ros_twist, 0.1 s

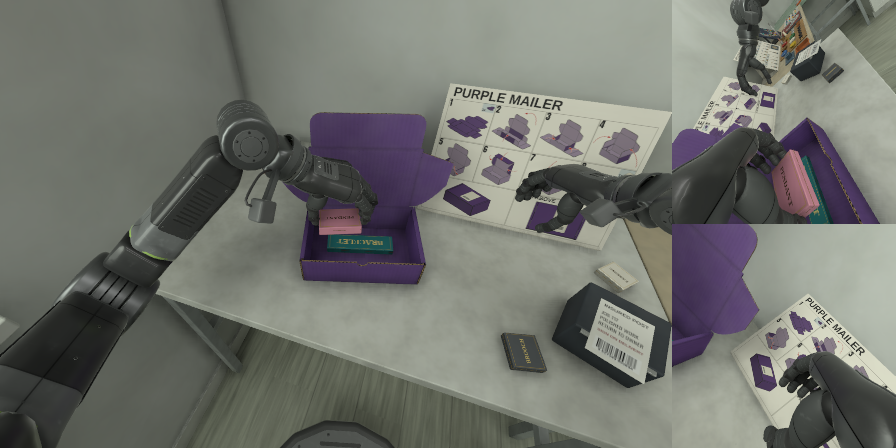R 503 -339 160, 25 7 -97, 93 25 26, 51, tips 15 14 124, 21 80 126, 4 80 126, -13 80 122, -27 83 109. L 463 13 164, 20 -8 -98, -9 99 -9, 69, tips 13 -1 124, 21 -85 125, 4 -85 125, -12 -79 122, -28 -82 109. Base. Head 3 44. Camera 109 2 544, 67 4 -74, 5 -100 -1

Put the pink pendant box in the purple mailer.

right_twist: {linear: {x: 0.000, y: 0.000, z: 0.000}, angular: {x: 0.00, y: 0.00, z: 0.00}}
right_gripper: {position: 0.051}
right_thumb: {thumb_x: 0.000, thumb_y: 0.000, thumb_z: 0.000}
right_index: {index_x: 0.000, index_y: 0.000, index_z: 0.000}
right_middle: {middle_x: 0.000, middle_y: 0.000, middle_z: 0.000}
right_ring: {ring_x: 0.000, ring_y: 0.000, ring_z: 0.000}
right_little: {little_x: 0.000, little_y: 0.000, little_z: 0.000}
left_twist: {linear: {x: 0.022, y: -0.003, z: -0.081}, angular: {x: -0.03, y: 0.02, z: -0.22}}
left_gripper: {position: 0.054}
left_thumb: {thumb_x: 0.000, thumb_y: 0.000, thumb_z: 0.000}
left_index: {index_x: 0.000, index_y: 0.000, index_z: 0.000}
left_middle: {middle_x: 0.000, middle_y: 0.000, middle_z: 0.000}
left_ring: {ring_x: 0.000, ring_y: 0.000, ring_z: 0.000}
left_little: {little_x: 0.000, little_y: 0.000, little_z: 0.000}
cmd_vel: {linear: {x: 0.000, y: 0.000}, angular: {z: 0.00}}
head: {pan: 0.00, tilt: 0.00}
